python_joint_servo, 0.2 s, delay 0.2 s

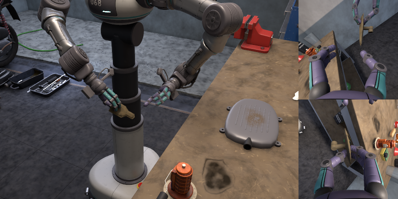R joints 84 -17 59 46 -32 -37 -41, 345 190 93, -9 67 -74, 30 72 62, 1, tips 0 -5 95, 8 7 96, -8 7 96. L joints 89 67 8 122 -72 82 20, 268 266 87, 96 -22 -16, -27 -77 -58, 44, tips 0 28 96, 8 -27 97, -8 -27 97. Torso joints 409. Camera 890 586 555, -74 -39 -55, -47 88 0
right.servo_j([1.465, -0.301, 1.038, 0.805, -0.555, -0.639, -0.713])
right.gripper.move(0.001)
right.move_thumb(0.000, -0.005, 0.095)
right.move_index(0.008, 0.007, 0.096)
right.move_middle(-0.008, 0.007, 0.096)
left.servo_j([1.555, 1.167, 0.143, 2.133, -1.262, 1.424, 0.355])
left.gripper.move(0.044)
left.move_thumb(0.000, 0.028, 0.096)
left.move_index(0.008, -0.027, 0.097)
left.move_middle(-0.008, -0.027, 0.097)
torso.move(0.409)

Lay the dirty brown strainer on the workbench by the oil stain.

right.gripper.move(0.000)
right.move_thumb(0.000, 0.022, 0.072)
right.move_index(0.008, -0.023, 0.070)
right.move_middle(-0.008, -0.024, 0.070)
left.servo_j([1.430, 1.104, 0.192, 2.199, -1.281, 1.518, 0.204])
left.move_thumb(0.000, 0.029, 0.096)
left.move_index(0.008, -0.028, 0.097)
